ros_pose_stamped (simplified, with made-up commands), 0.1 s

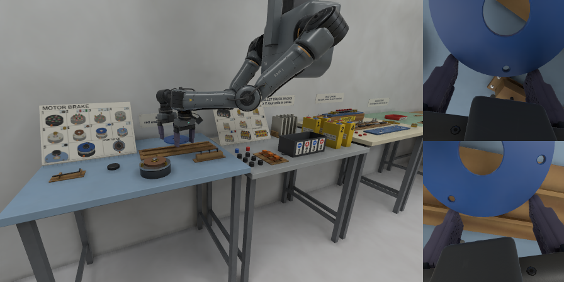R 578 -166 938, -5 8 -100, 85 52 0, 80. L 508 -53 930, 5 -8 -100, -85 -53 0, 80. Base. Camera 586 894 1238, -21 -93 -31, -97 22 0
right_pose: {position: {x: 0.5778, y: -0.1656, z: 0.9375}, orientation: {x: -0.487, y: -0.872, z: -0.025, w: 0.042}}
right_gripper: {position: 0.0801}
left_pose: {position: {x: 0.5078, y: -0.0528, z: 0.9302}, orientation: {x: 0.874, y: -0.483, z: 0.041, w: 0.024}}
left_gripper: {position: 0.0795}
base: {forward: 0.0000, left: 0.0000, turn_left: 0.000}

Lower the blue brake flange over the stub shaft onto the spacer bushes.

right_pose: {position: {x: 0.5746, y: -0.1586, z: 0.9368}, orientation: {x: -0.481, y: -0.875, z: -0.030, w: 0.052}}
right_gripper: {position: 0.0772}
left_pose: {position: {x: 0.5118, y: -0.0599, z: 0.9360}, orientation: {x: 0.874, y: -0.481, z: 0.054, w: 0.031}}
left_gripper: {position: 0.0769}
base: {forward: 0.0027, left: -0.0065, turn_left: 0.022}
